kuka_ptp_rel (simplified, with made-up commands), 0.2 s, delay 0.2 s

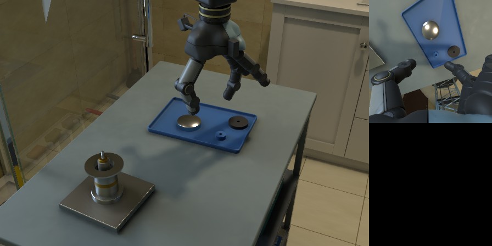R joints -20 39 -25 110 26 37 89, 681 -1 961, 0 0 -100, -36 -93 0, 70, tips 0 -48 174, 30 125 157, 0 45 176, -30 124 157. Torso joints 577. Camera 289 726 1462, 44 -70 -57, -85 -53 0

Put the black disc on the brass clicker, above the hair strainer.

PTP_REL {A1 2.61, A2 1.31, A3 0.46, A4 0.67, A5 1.94, A6 -1.70, A7 -0.48}
